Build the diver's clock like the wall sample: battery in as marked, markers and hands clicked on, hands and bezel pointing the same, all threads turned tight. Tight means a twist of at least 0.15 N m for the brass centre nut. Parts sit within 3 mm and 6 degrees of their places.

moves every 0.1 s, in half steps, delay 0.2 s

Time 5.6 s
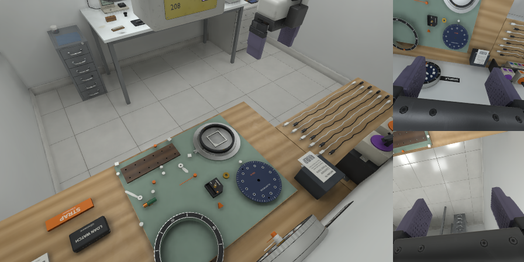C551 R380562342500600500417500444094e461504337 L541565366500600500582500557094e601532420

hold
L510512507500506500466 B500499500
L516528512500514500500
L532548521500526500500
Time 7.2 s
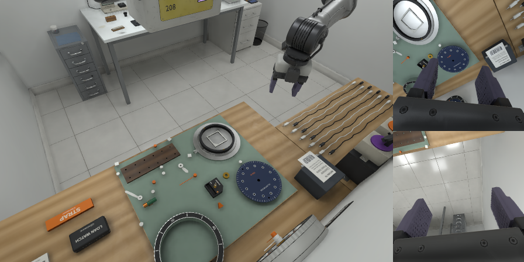C551 R378563340500600500417500444094e459504335 L572614386500600500596500472060e620558451

L562590541500548500500
L557582538500544500500e506516545
L550572533498538499500e505508534
L539552524498530499500e502508524
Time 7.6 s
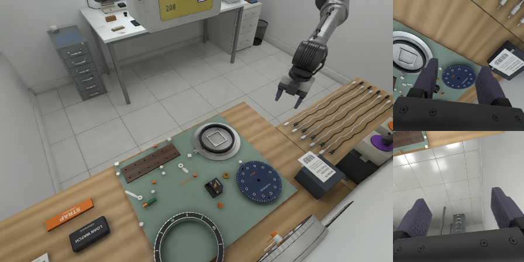C551 R378563340500600500417500444094e459504335 L583631394500600500582500443060e622565464

L525536516500520500500
L511518508500510500500
hold
hold
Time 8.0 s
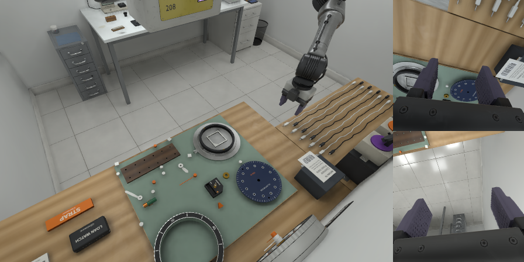C551 R378563340500600500417500443094e459504335 L593646401500600500564500424060e623567470

hold
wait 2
R498502499500502503500
R497502500502502504500
R497504500502502507500
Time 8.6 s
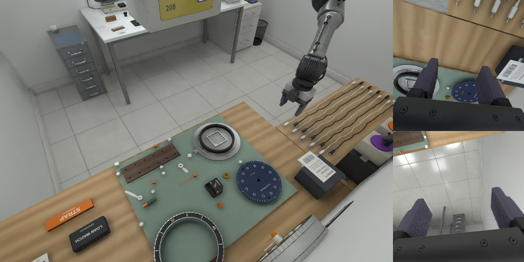C551 R378563340500600500417500444094e459504335 L594646401500600500564500423060e623567470

R496504502501504508500
R494506501503506510500
R492506501502506511500e513528492
R492506501502506514500
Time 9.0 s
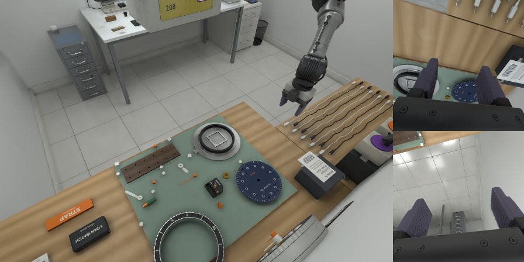C551 R377564340495600501416496446094e460507335 L594646401500600500564500423060e623567470

R490506503504506515500
R490506503504506518500
R489506502503508520500e522544491
R489506502502508521500e522550491
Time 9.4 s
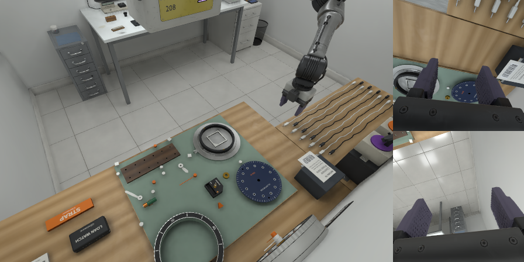C551 R375565341486599504415490449094e463513333 L594646401500600500564500423060e623568470

R488508503503508522500e523554492
R486508505504508525500e522558494
R486506505502508527500e525560496
R486504505504508528500e526560499
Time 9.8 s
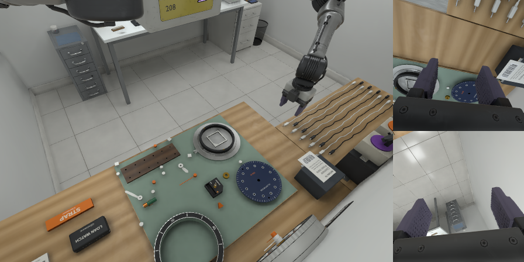C551 R373566341471595507414478453094e468523332 L594646401500600500564500423060e623568470

R485504506503508530500e524566501
R484504505502508531500e523572502
R485502506500508533500e521580506 Le500498500
R485500506501506536500e520584510
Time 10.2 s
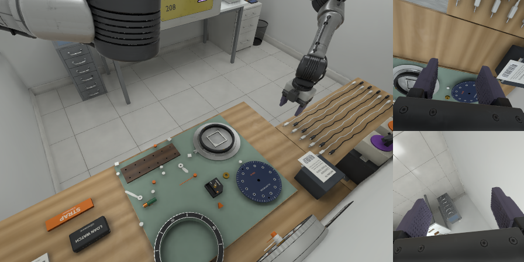C551 R369567342450586512419459459094e473536331 L594646401500600500564500423060e623568470

R485498506501504538500e516586515
R484496505501504538500e517588518
R484490505502502541500e513590522 L500500500
R482484504505498546500
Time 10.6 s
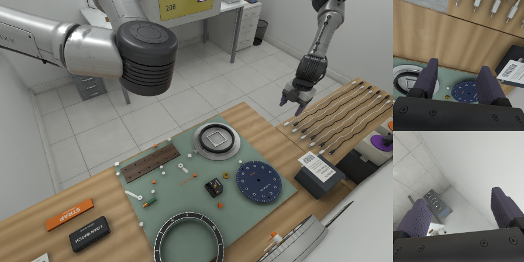C551 R366567344430570515431439462094e477553333 L594646401500600500564500423060e623567470

R482478501509492552500
R484468495514488555500e506596539
R487456488522486561500e502596544
R493448480528482566500e497594548
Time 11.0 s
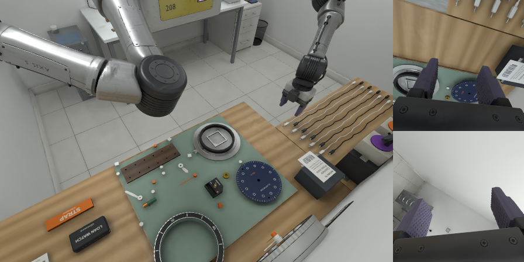C551 R363564344412545515453422458094e479573339 L594646401500600500564500423060e623567470

R503446470531478568500e492590551
R514448461534478568500e489584554
R528452453537478568500e486578555
R538458449537476568500e484572555
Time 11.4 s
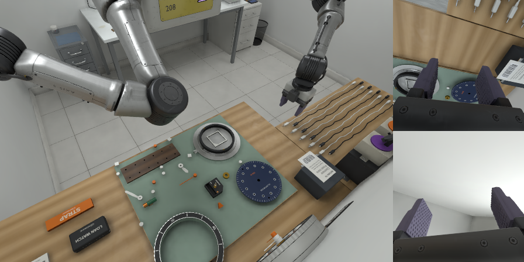C551 R362552339400492504504422438094e479593349 L594646401500600500564500423060e623568470

R552466444538476569500e481568558
R564478441537476570500e479566562
R574494441536472569500e478564563
R585508446536472569500e475560566
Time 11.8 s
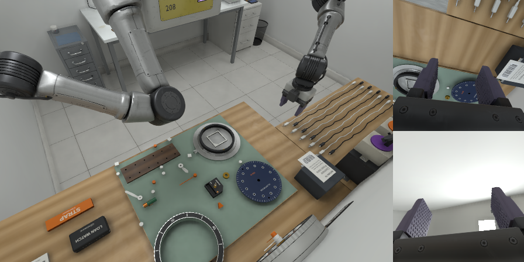C551 R371544328418447479548455425094e476608361 L594646401500600500564500423060e623567470

R594524448537470568500e472558571
R602542454534468568500e469554574
R608560463532464567500e468550576
R612576471532458567500e465544576
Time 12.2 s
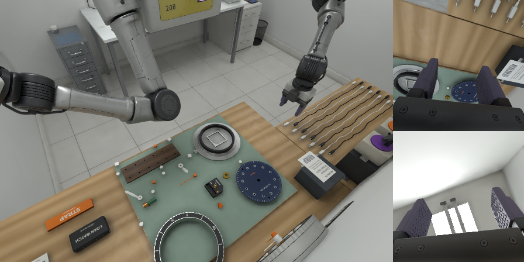C551 R390547317459425449574505433094e471621375 L594646401500600500564500423060e623567470

R617590477530452563500e463540572
R626606479530444557500e464534568
R645624476532428547500e463528560
R676640462542406531500e461518538
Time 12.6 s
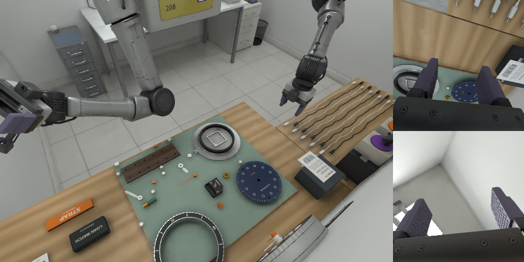C551 R414564311514432428577553464094e464630390 L594646401500600500564500423060e623567470

R701638448555394514500e467510508
R710618447563398502500e476502479
R706598459566408502500e483496462
R698586479563418510500e485492456
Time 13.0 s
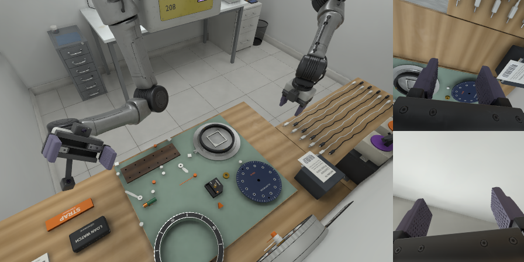C551 R452592303571461441566567536094e458634399 L594646401500600500564500423060e623567470

R686576499553428520500e488488453
R670562517536438529500e489486452
R648544529512446537500e490484450
R628524536486454539500e490482447
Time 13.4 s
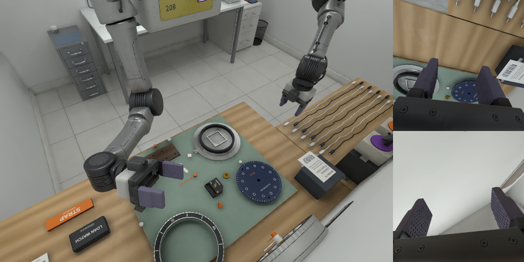C551 R493610300597487480524544587094e455633391 L594646401500600500564500423060e623567470

R611506538460458537500e491480446
R597492540442458531500e491478446
R584486541428458526500e491476446
R573484542420456520500e490474447
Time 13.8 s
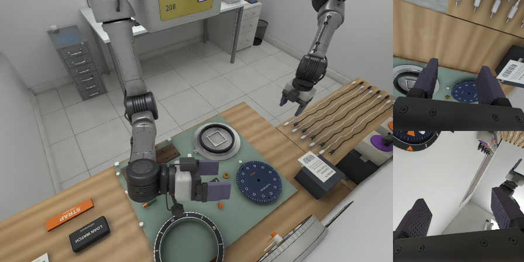C551 R519615309598514513481558579094e453629381 L594646401500600500564500423060e623567470

R565490544420454517500e488474449
R555498544422454514500e489474452
R545508544425452514500e488474456
R533516542428450513500e487472458
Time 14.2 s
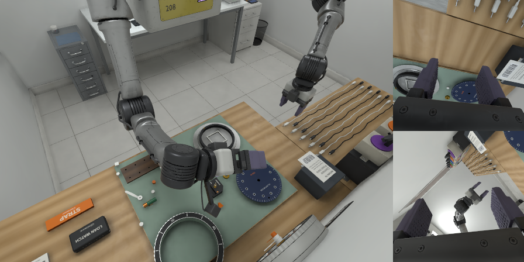C551 R534613319587540529452584527094e451624370 L594646401500600500564500423060e623567470

R524522541433448512500e487472460
R516530539440448513500e488474463
R508534536445448514500e488474466
R502538531448448513500e487476468
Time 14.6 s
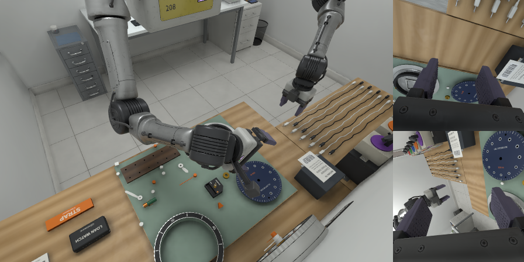C551 R541617328570563532447577465094e449619361 L594646401500600500564500423060e623567470

R495540526452450514500e486476469
R489544524458450513500e486476472
R483544520460450513500e484476475
R478544516465452514500e484478478
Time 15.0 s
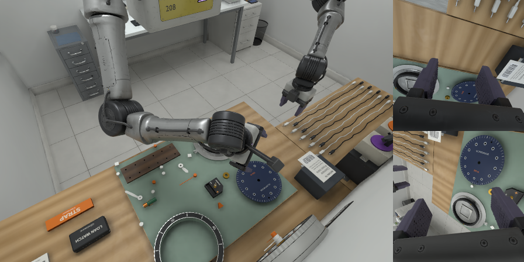C551 R541626335551581527462550422094e446614354 L594646401500600500564500423060e623568470

R475542514466454515500e486480479
R473542512471456516500e486482479
R470540510475458514500e487482480
R468538506478460513500e485482484
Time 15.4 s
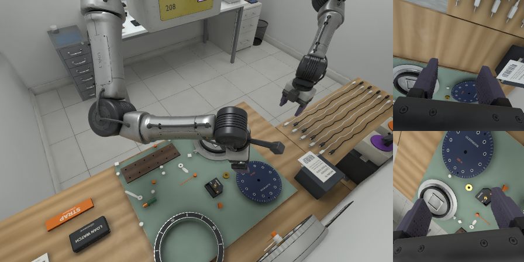C551 R536635338534592520490525404094e443609350 L594646401500600500564500423060e623567470

R468536503479462514500e486482485
R469534502482464514500e488484486
R469532502485466514500e490486487
R468528499486470512500e488486489
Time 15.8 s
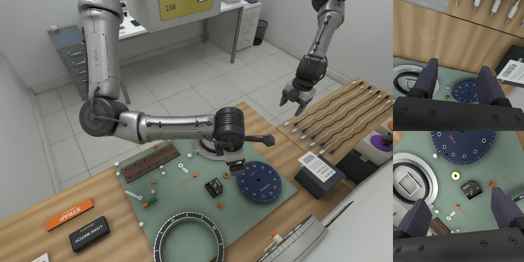C551 R530642339521597513514510401094e440605346 L594646401500600500564500423060e623567470

R470524500489474512500e490488490
R473522500492476511500e492488491
R476520499493478510500e493490492
R478516499493482510500e492492494
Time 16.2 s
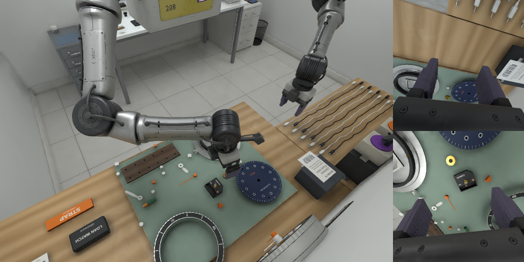C551 R523649339509599506538502407094e437602343 L594646401500600500564500423060e623567470

R480514500494484508500e494494495
R484512498495486506500e494494495
R487510498496490505500e495494496
R491506498498494503500
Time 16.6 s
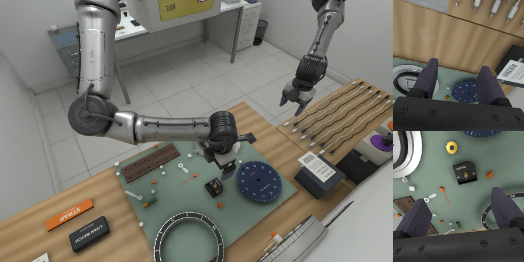C551 R518653339502600501550500413094e436601342 L594646401500600500564500423060e623567470

R496502499499496502500
hold
hold
R506500489500498500472
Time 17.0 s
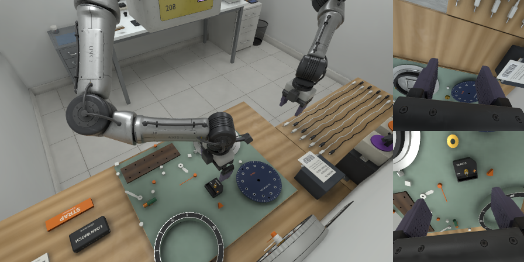C551 R516654339500600500554500416094e435600341 L594646401500600500564500423060e623567470

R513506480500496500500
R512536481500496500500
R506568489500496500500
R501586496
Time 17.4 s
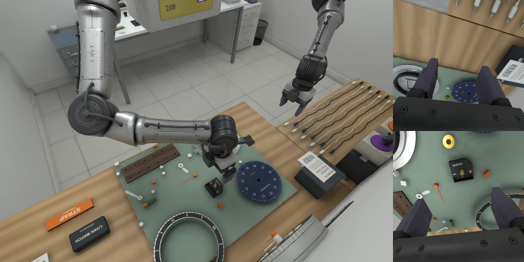C551 R518655336500600500555500417094e437599341 L594646401500600500564500423060e623567470

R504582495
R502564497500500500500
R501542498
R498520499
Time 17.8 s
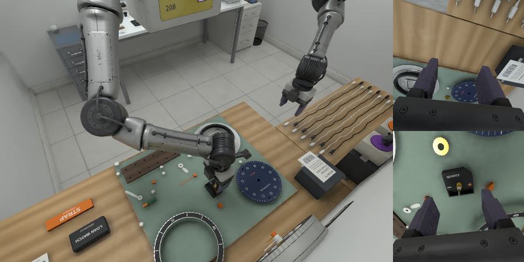C551 R519672335500600500556500417066e440604345 L594646401500600500564500423060e623567470

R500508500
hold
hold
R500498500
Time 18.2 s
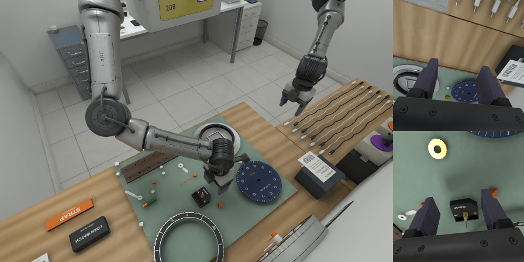C551 R519676335500600500556500417066e442606347 L594646401500600500564500423060e623567470

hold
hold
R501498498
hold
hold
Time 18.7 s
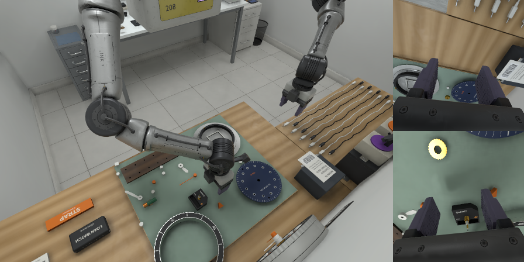C551 R519676335500600500556500417066e442606347 L594646401500600500564500423060e623567470

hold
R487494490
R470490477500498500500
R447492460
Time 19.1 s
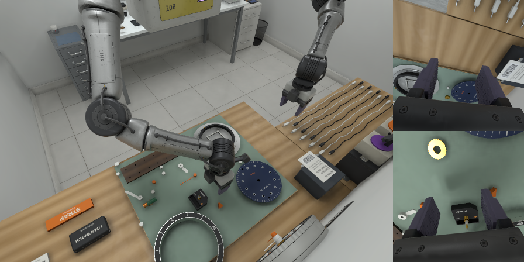C551 R519676334500600500556500417066e442606347 L594646401500600500564500423060e623567470

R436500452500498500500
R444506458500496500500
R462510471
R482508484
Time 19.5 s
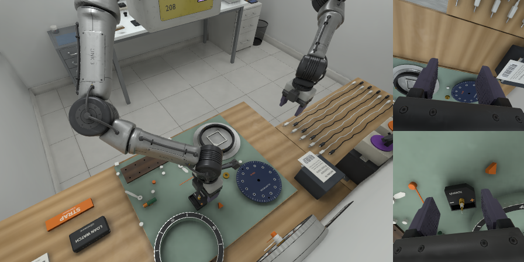C551 R509674327500600500558500418066e434604345 L594646401500600500564500423060e623567470

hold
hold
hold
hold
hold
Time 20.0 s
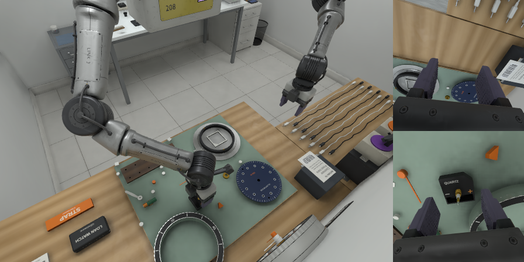C551 R504676323500600500559500419066e430603344 L594646401500600500564500423060e623567470

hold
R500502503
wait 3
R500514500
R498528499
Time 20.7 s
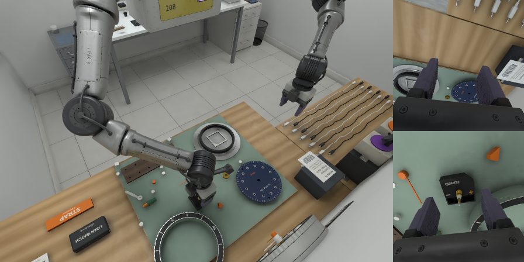C551 R504676323500600500559500419066e430603344 L594646401500600500564500423060e623567470

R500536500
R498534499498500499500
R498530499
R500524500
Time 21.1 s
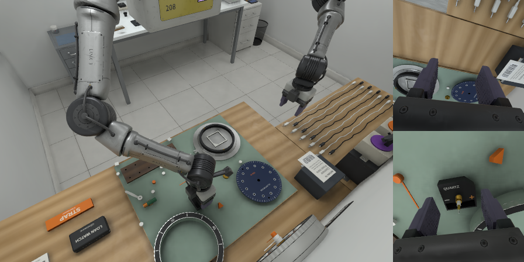C551 R504681323500600500559500419066e432605346 L594646401500600500564500423060e623567470

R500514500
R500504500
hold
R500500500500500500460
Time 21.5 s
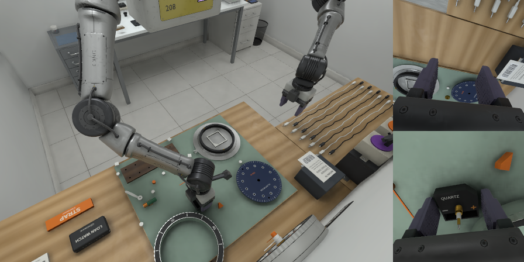C551 R504686323500600500559499419066e433607347 L594646401500600500564500423060e623567470

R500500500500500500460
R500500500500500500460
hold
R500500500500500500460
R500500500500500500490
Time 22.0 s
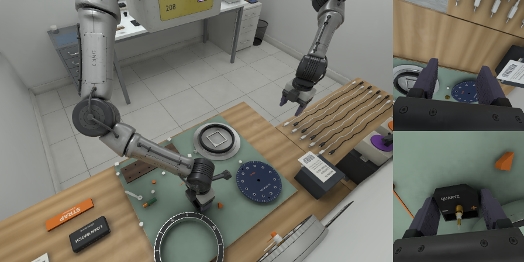C551 R504686323500600500559499419065e433607347 L594646401500600500564500423060e623567470

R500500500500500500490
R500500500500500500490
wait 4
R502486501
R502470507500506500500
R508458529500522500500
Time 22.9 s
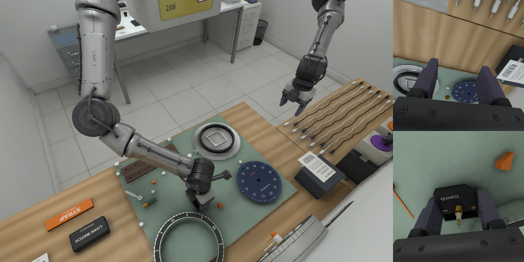C551 R504686323500600499559499419055e433607347 L594646401500600500564500423060e623567470

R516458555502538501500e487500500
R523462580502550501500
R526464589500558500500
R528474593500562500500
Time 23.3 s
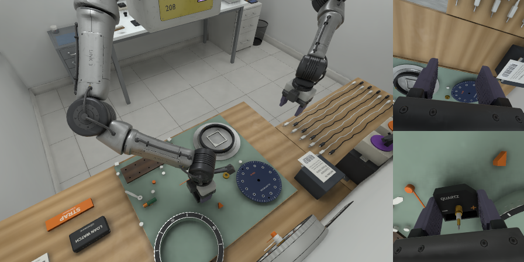C551 R506678329500600500546500411055e430606347 L594646401500600500564500423060e623567470

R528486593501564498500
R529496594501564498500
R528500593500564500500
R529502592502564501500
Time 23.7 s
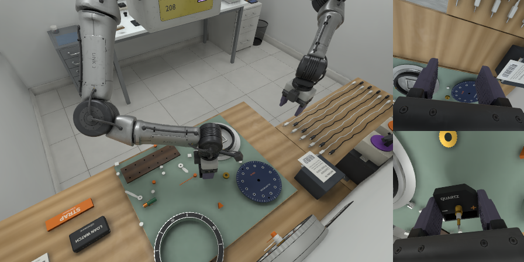C551 R511673346500600499509499400055e431612352 L594646401500600500564500423060e623567470

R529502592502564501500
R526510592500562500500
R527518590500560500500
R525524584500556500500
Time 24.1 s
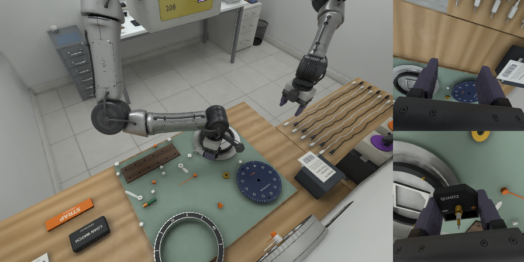C551 R517673368500600500458500409055e436622364 L594646401500600500564500423060e623567470

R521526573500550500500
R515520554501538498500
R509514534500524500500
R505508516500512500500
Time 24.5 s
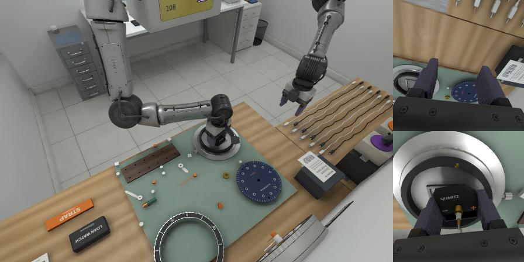C551 R522677384500600500428500431055e441630379 L594646401500600500564500423060e623567470

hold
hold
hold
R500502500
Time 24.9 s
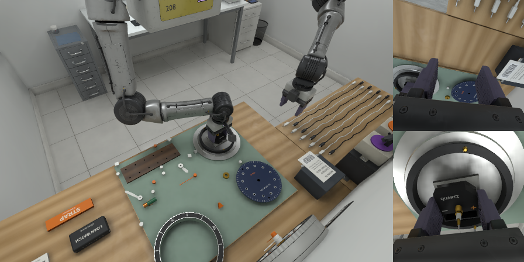C551 R524679391500600500418500443055e442632384 L594646401500600500564500423060e623567470

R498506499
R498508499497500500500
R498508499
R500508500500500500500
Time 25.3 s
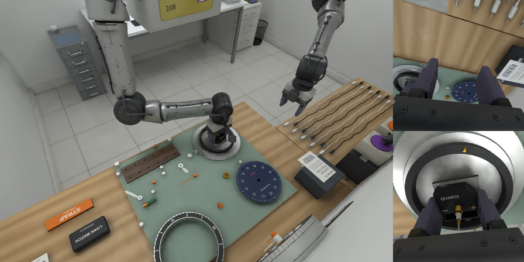C551 R523680391500600500418500443055e442632384 L594646401500600500564500423060e623567470

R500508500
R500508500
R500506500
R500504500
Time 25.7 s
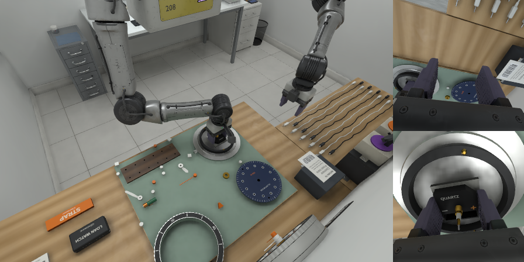C551 R523682391500600500418500443055e442632385 L594646401500600500564500423060e623567470

hold
hold
R500502500500500500511
R500500500
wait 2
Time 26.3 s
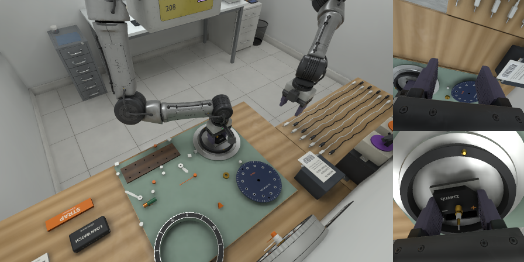C551 R523682391500600500418499443055e442633385 L594646401500600500564500423060e623567470

hold
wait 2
R500482500500500500493e498496489
R498460499
R494432491
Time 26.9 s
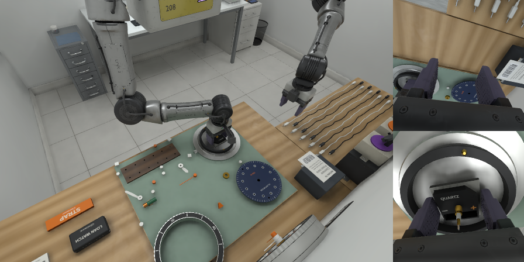C551 R523682391500600500418500443066e442633385 L594646401500600500564500423060e623567470

R483418480
R456434449500500500500
R430464420
R412488404
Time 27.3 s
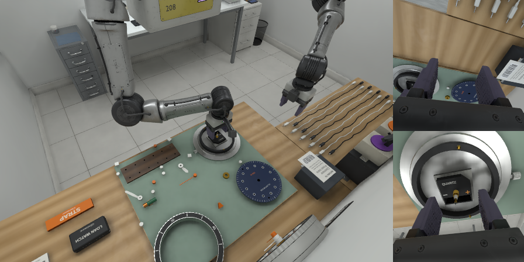C551 R522670389500600499418500443059e441631381 L594646401500600500564500423060e623567470

R410498403e409464452
R413500403
R413500403
R412500404
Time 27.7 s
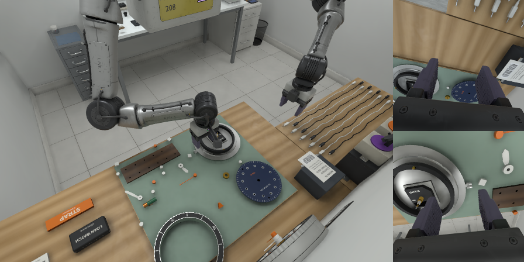C551 R505665370500600500418500443059e424625371 L594646401500600500564500423060e623567470

R412502404
R413500403
R413500403500500500500
R413502403
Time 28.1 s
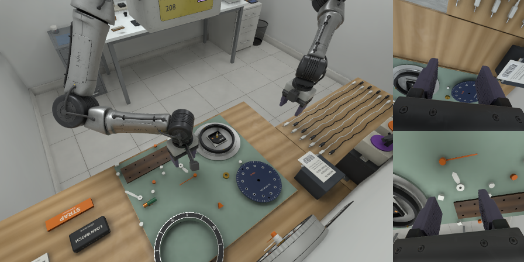C551 R489665352500600500418500443059e406616364 L594646401500600500564500423060e623567470

R415506404
R425520417
R441536436
R466546465
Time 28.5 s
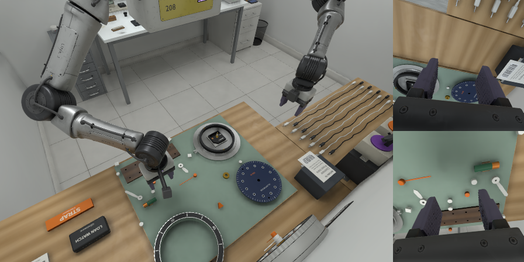C551 R469665329500600500418500443059e394605360 L594646401500600500564500423060e623567470

R490544487500500500500
R502526501
R502510501
R500500500
